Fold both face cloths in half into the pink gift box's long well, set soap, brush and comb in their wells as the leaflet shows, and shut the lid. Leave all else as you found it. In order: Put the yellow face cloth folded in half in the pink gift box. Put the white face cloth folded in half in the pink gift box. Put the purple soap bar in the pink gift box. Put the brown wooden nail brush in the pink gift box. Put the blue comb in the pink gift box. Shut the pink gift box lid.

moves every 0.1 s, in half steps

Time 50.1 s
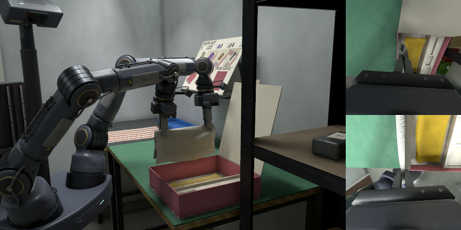C510 R490563515490597521539524411008e439513449 L534563533504599490540489409004e456504560

hold
hold
hold
hold
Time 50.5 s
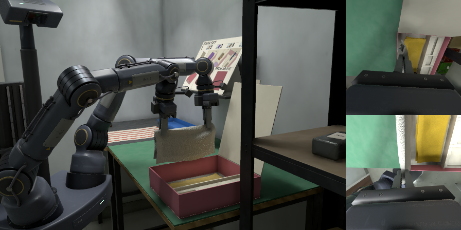C510 R490563515490597521539524411008e439513449 L534563533504599490540489409004e456504560

hold
hold
R498522499 L498524500
R498548499e511514485 L498550500500498500500
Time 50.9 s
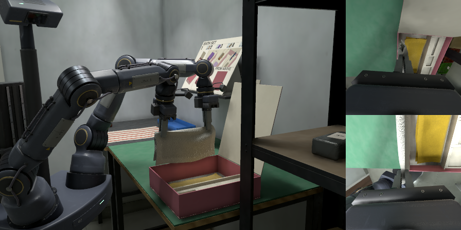C510 R490566515490597521540524411008e439513449 L534566534504599490540489409004e456504561

R500564498 L498564500
R501564496502498500500 L500566498
R505562485 L504562489
R510556471 L510556473
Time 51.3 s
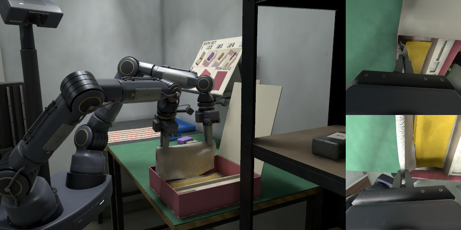C510 R492581513490597522540524412008e442517445 L535581532504599490541490409004e458505560

R515544458 L517546457
R521536448 L520536446
R522532444 L522530444
R522534445 L522534445
